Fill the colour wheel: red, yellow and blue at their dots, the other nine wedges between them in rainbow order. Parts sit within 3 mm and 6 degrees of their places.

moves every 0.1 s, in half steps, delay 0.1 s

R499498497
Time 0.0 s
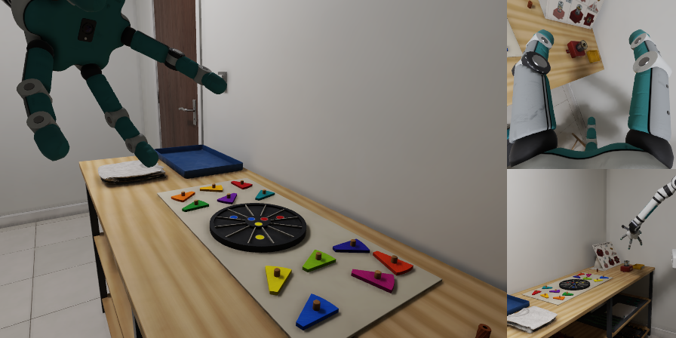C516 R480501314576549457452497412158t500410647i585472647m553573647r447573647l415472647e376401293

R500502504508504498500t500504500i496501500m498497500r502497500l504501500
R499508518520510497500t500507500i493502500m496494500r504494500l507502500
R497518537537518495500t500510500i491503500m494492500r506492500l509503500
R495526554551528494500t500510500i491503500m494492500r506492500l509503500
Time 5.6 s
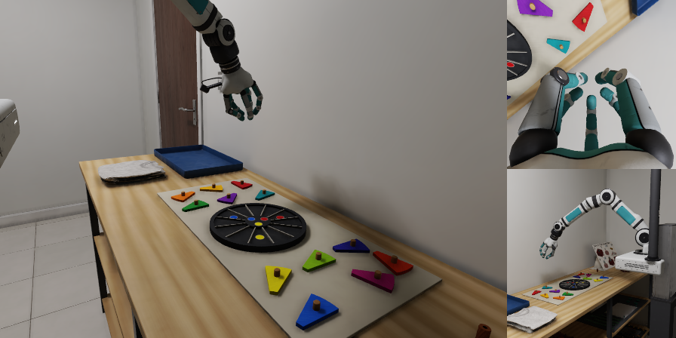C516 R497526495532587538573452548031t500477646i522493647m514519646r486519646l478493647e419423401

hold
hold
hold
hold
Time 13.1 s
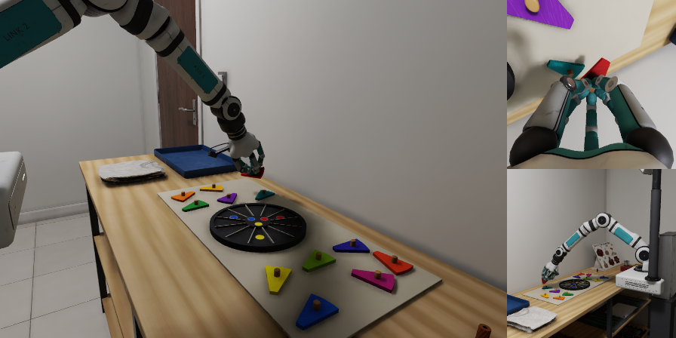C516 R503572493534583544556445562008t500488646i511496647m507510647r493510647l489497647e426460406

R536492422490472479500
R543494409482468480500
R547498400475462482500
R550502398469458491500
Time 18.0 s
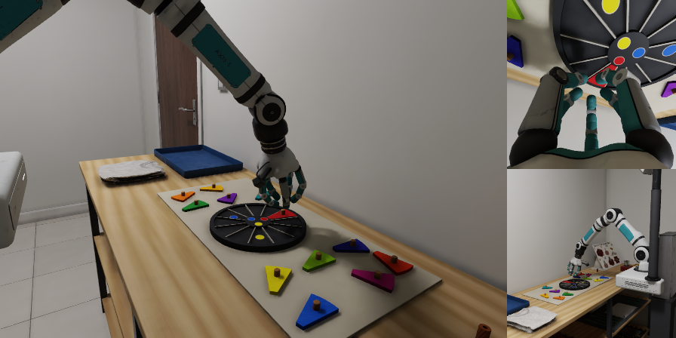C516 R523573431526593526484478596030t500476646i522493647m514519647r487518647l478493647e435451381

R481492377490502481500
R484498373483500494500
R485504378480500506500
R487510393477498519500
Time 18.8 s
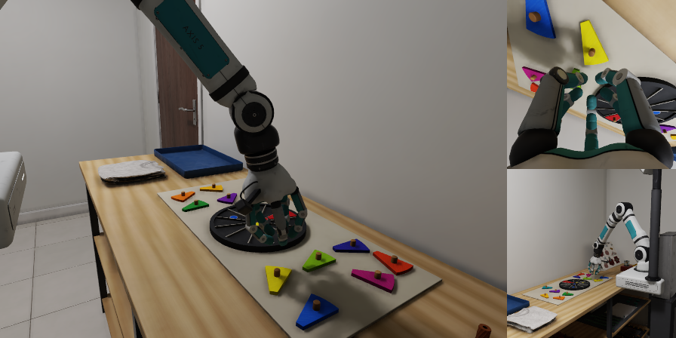C516 R516575385521597507483497598031t500476646i522493647m514519647r487519647l478493647e431443365

R498528473491500529500
R499530485494500517500
R499528494496500507500
R497516497
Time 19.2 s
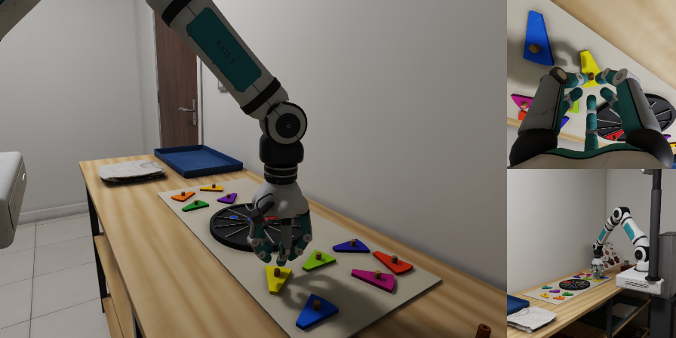C516 R515581379501600501483499599031t500476646i522493647m514519647r487519647l477493647e440451365

hold
hold
R500500500m500499500
R502512500t500503500i496501500m498497500r502497500l503501500
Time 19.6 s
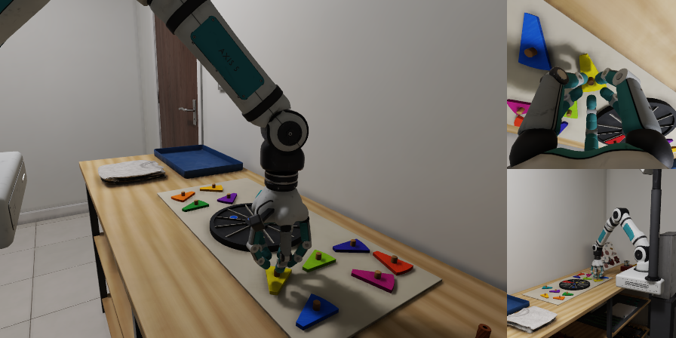C516 R515584378500600500483500599031t500476646i522493647m514519647r487519647l477493647e441452365

R504524501t500504500i495502500m497496500r503496500l505501500
R502526500m497496500r503496500
R498520500t500504501i495502500m497495500r503496500l505502500
R498510500t500504501i495501500m497495500r503496500l505502500
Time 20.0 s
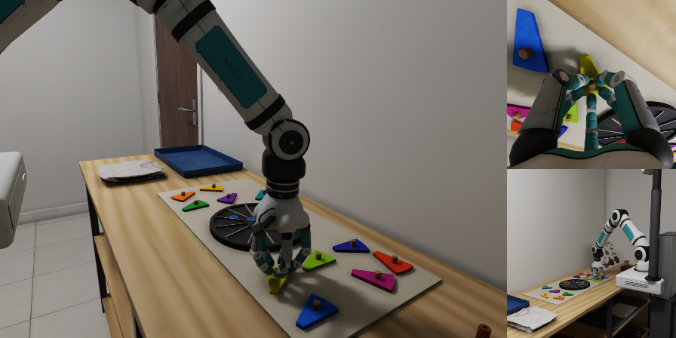C516 R516588379500600500483500599023t500480646i518494647m511516647r489515647l481494647e443454366

Rt500505500i495501500m496495500r503496500l505502500
Rt500506500i494502500m496495500r503495500l505502500
Rt500506500i494502500m496495500r503495500l505502500
Rt500506499i494502499m496494499r504495499l506502499
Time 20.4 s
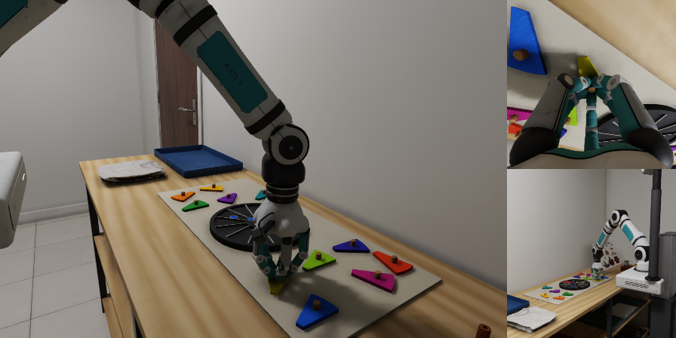C516 R516589379500600500483500599011t500486647i513496647m508510648r492511647l486496647e444455366

Rt500503498i496502498m497496497r503497498l504501498
Rt500506496i491503494m494492493r505493494l508502494
Rt500509494i487504491m492488490r508489491l512504491
Rt500510494i486504491m491488491l513504492
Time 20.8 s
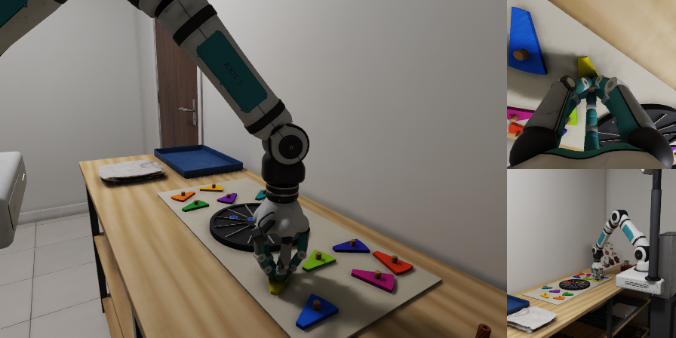C516 R516589379500600500483500599008t500487647i511496648m507509648r493509647l488496647e444455366

Ri487504492
R498494500t500508496i488504493m493489493l512504494
R498474500500502498500i489503493m493490493r507491494l511504494
R496452501501508494500t500507496i490503494m494491494r506492494l510503494
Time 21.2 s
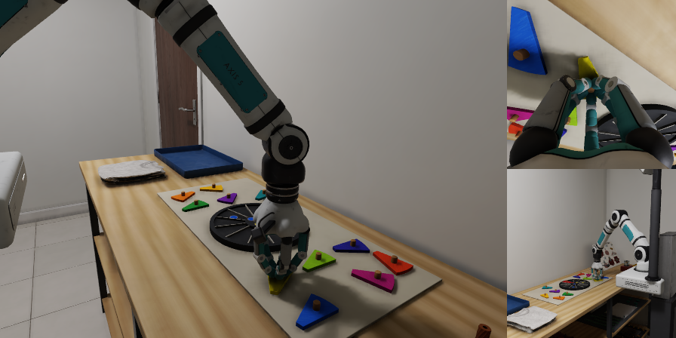C516 R516589379500600500483500599007t500488647i511496647m506509647r493509647l488496647e444455366

R494444509506526483500
R493448515510546474500i491503495r506493495l509503495
R489458520515560471500t500506497m494492495
R490468524519566471500m495492495r505493496
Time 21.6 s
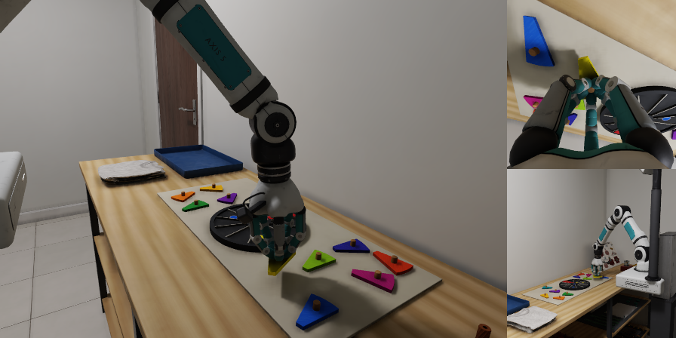C516 R515579381512599503502497600007t500487647i511496647m506509647r493509647l488496647e435446365

R490476526524568477500l508503496
R489482528527568481500
R489486528530568486500
R489488530530568493500i491502495
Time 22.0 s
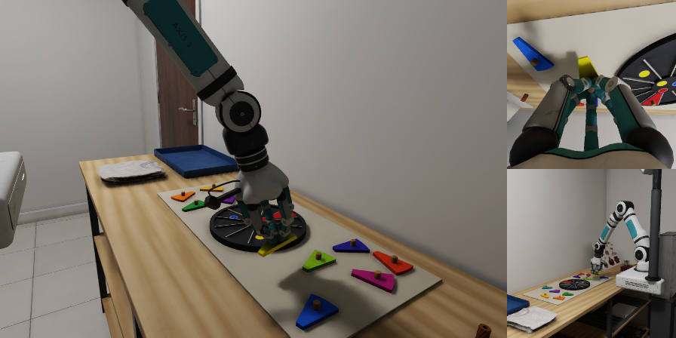C516 R514573387533594507548477585008t500487647i511496647m506509647r493509647l488496647e425440366

R489490530531566499500
R491494531532566503500
R491496531532566505500
R491498531531566509500
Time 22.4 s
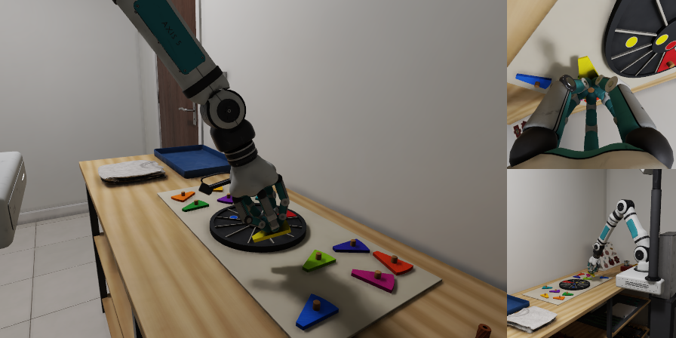C516 R512571394540591510581460544007t500487647i511496647m506509647r493509647l488496647e422439368

R491498531528568512500
R493500529526568514500
R493504529523568517500
R493506529519568523500
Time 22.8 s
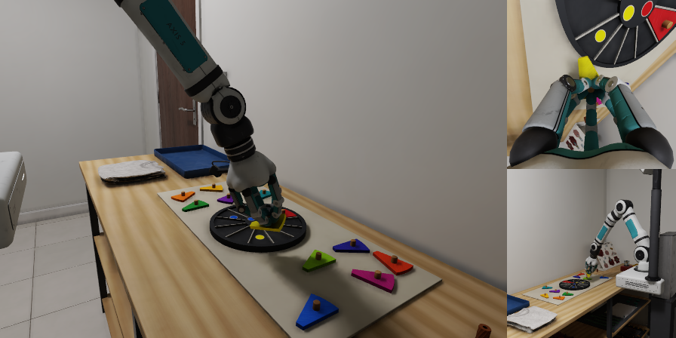C516 R511571401537592509593464491007t500487647i511496647m506509647r493509647l488496647e422439371

R493508529517570526500
R494510527512570527500
R496514526506570528500
R497518522500568529500
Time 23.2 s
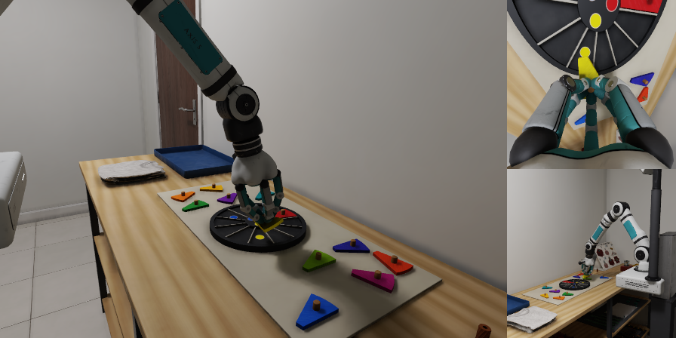C516 R509574407523597504579484441007t500487647i511496647m506509647r493509647l488496647e427443375

R496524518496560528500
R497526512493548523500
R499530506495530513500
R500530502497514505500
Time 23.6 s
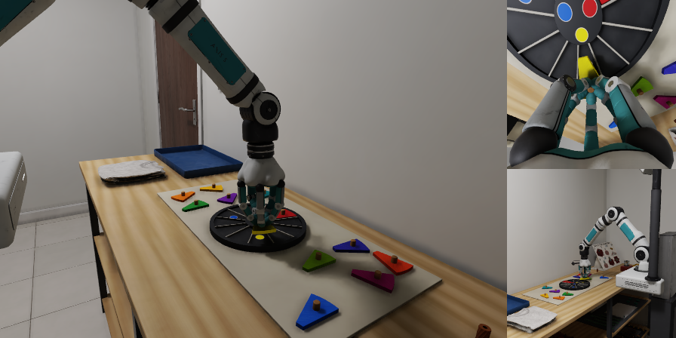C516 R508579411503600496548495412007t500487647i511496647m506509647r493509647l488496647e435451381

R498518500
hold
hold
hold
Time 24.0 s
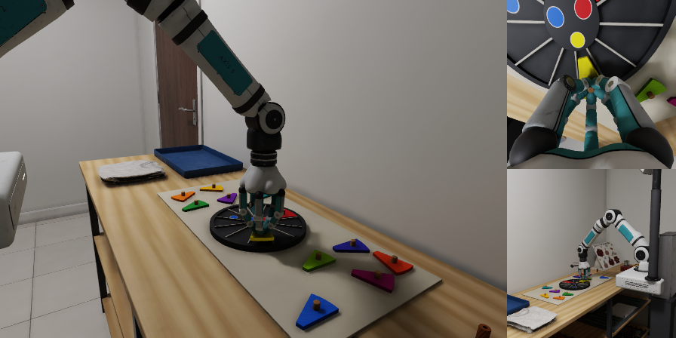C516 R508583412500600494542494409007t500487647i511496647m506509647r493509647l488496647e438454382

R498506498496502501500
R498514500493502503500
R498512508
R499504512502500500500
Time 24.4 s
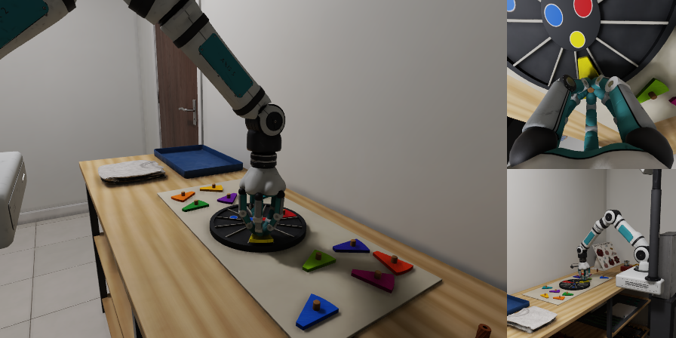C516 R508585412499600491542492409007t500487647i511496647m506509647r493509647l488496647e439456383

R497504503510500500500
R497506495516500500500
hold
R501500496504500499500
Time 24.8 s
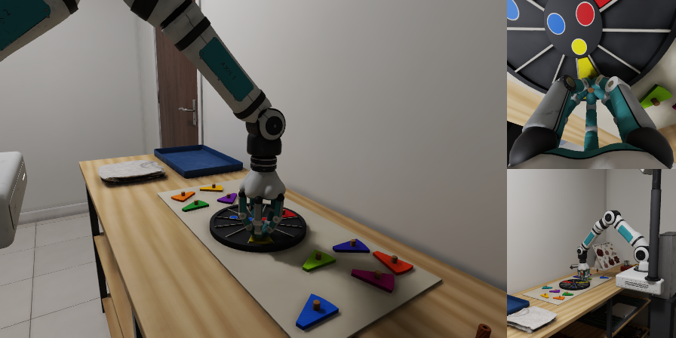C516 R508587413499600497541498409007t500487647i511496647m506509647r493509647l488496647e439456383

R500498498502500500500
hold
Ri492502496m495493496r505493495l509502495
Rt500505498i494502497m497494497r504495497l507502497
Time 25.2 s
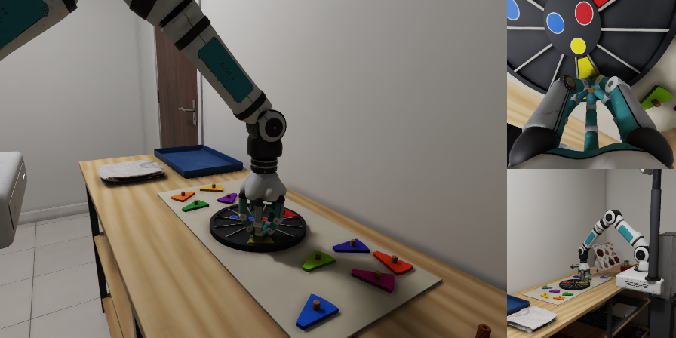C516 R508587413499600499541500409007t500487647i511496647m506509647r493509647l488496647e440456382

R498500500t500502499i498501499m499498499r501498499l502501499
R498502500t500500499i500500499m500500499r500501500l499500500
Rt500499500m500501500r500501500
Rt500499500i501500500r500501500l499500500
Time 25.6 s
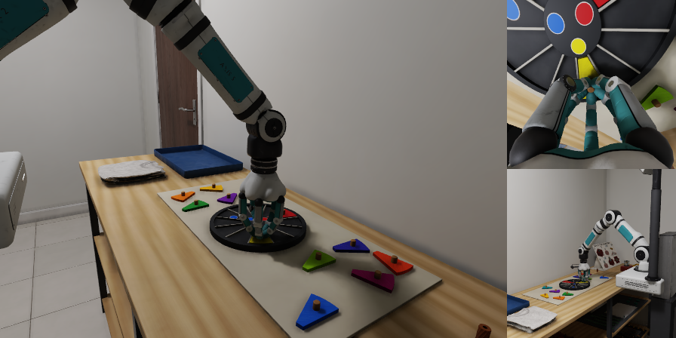C516 R508587413499600499541500409010t500486647i512496647m507510647r492510647l487496647e440456382

Rt500499500m501501500r499501500l499500500
Rt500497500i503499500m502503500r498502500l497499500
Rt500496499i505498499m505506499r496505499l496499499
R498494498t500499500i503499500m503504500r498503500l499499500
R499474496500502498500t500496500i504499500m504505500r497504500l497499500
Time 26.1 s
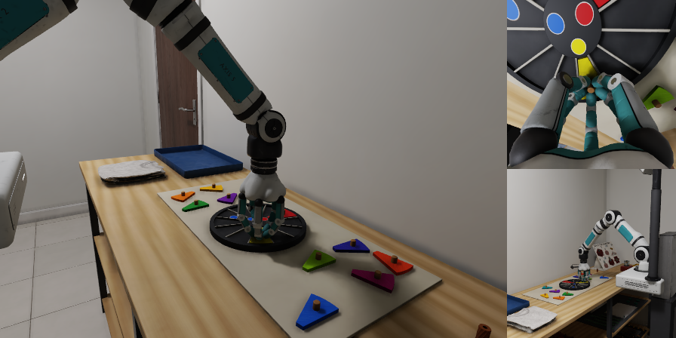C516 R508587413499600499541500409017t500483646i515495646m510513646r490513647l484495647e440456382

R502454490504502491500t500494500i506498500m503505500r497505500l494498500
R505450479510506482500t500494500i506498500m503505500r497505500
R507458467512510472500m502503500
R512466456513512468500
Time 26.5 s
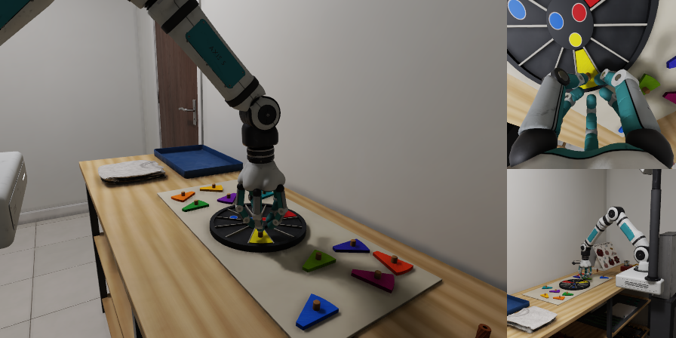C516 R509579410509600504538500408029t500477647i521493646m513518646r487518647l479493647e435450379

R518474449514514466500
R523478433514516466500
R529482418511520470500
R537486402509524479500
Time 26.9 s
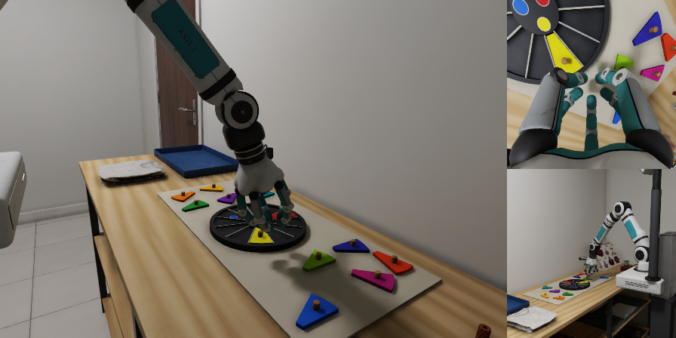C516 R514573398534593511528501404031t500476647i522493647m514519646r486519647l478493647e426442371

R543492393504526491500
R546498389502528502500
R544504397499526514500
R539510410496524526500
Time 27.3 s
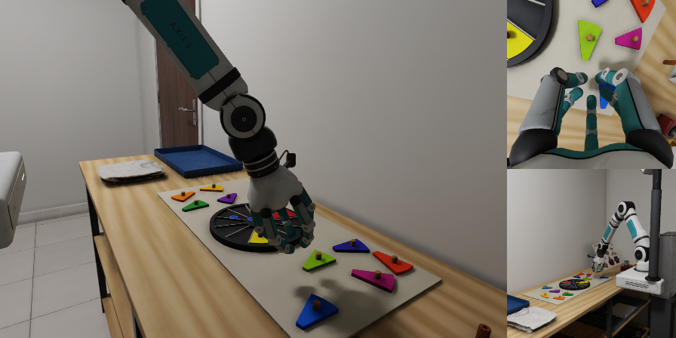C516 R523572375539592506508503400031t500476647i522493647m514519646r486519647l478493647e428441362

R531514425496520534500
R526516440498518536500
R520520455498514534500
R513524468499510531500
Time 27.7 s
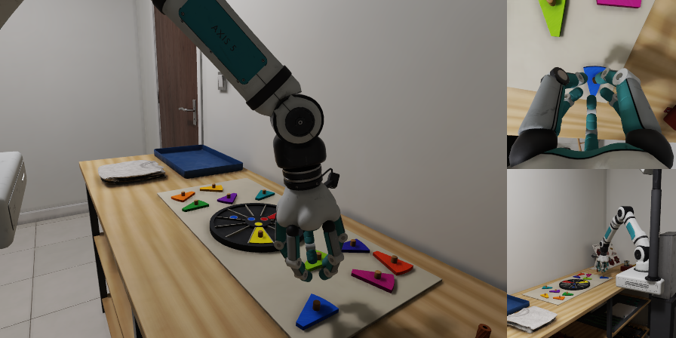C516 R529576360516599501493502400031t500476647i522493647m514519646r486519647l478493647e438449357

R509526479499508524500
R505528489499506514500
R501526496499502506500
hold
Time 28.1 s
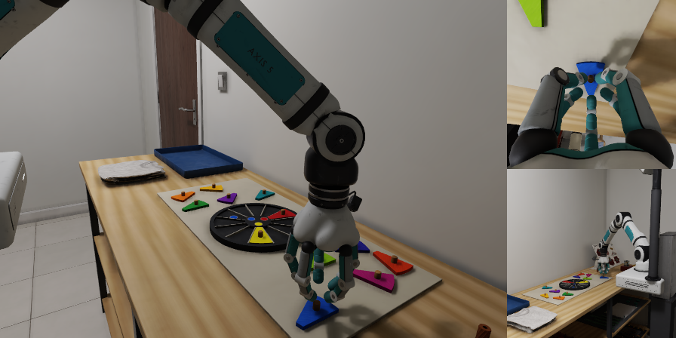C516 R531582356500600500488500401031t500476647i522493647m514519646r486519647l478493647e448459355

R498502500500500500500
hold
R498498500
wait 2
R498498502
hold
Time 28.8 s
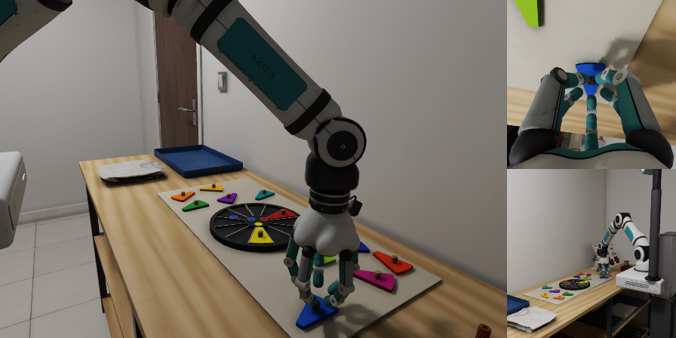C516 R531583356500600500488500401031t500476647i522493647m514519646r486519647l478493647e449460355

hold
R496510501t500501500i499500500r501499500l501500500
R496524501t500505500i496501500m498497500r503496500l504501500
R496528499t500505500i495502500m497496500r503495500l505502500
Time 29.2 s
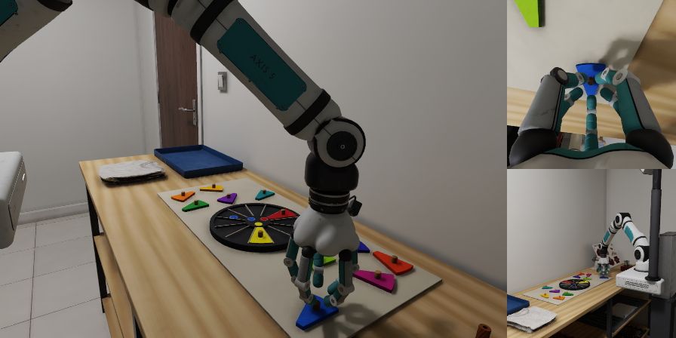C516 R531584356500600500488500401031t500477647i522493647m514519646r486519647l478493647e449460355

R498522500t500505500i495502500m497496500r503495500l505502500
R498510500t500505500i495502500m497496500r503495500l505502500
Rt500505500i495502500m497496500r504495500l505502500
Rt500505500i495502500m497496500r504495500l506502500
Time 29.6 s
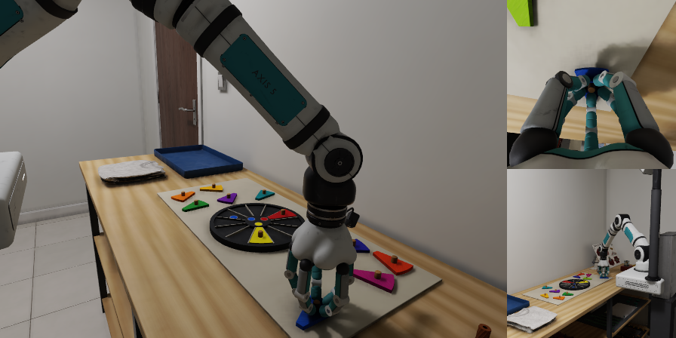C516 R531589356500600500488500401019t500483647i517494647m511515647r490514647l483495647e451463355

Rt500505500i494502500m497495500r504495500l506502500
Rt500506499i494502499m497495499r504494499l506502499
Rt500500499i498500499m497495499r501499498l502500499
Rt500504498i494502497m497496498r504494496l506502497
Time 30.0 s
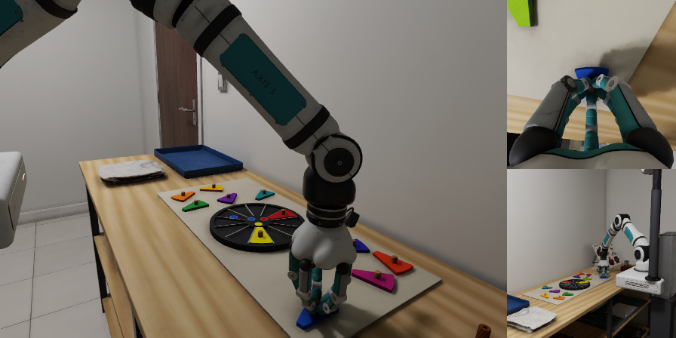C516 R531589356500600500488500401009t500488648i512496648m508511647r493510649l488496648e451463355

Rt500507496i490503494m495493495r507490493l510503494
Rt500511494i486505491m493490492r509487491l514505491
Rm492490492l514505491
R498494500t500509495i487504492m493491493r509488492l513504492
R495474503500498498500t500508496i488504493m494491494r508489493l512503493
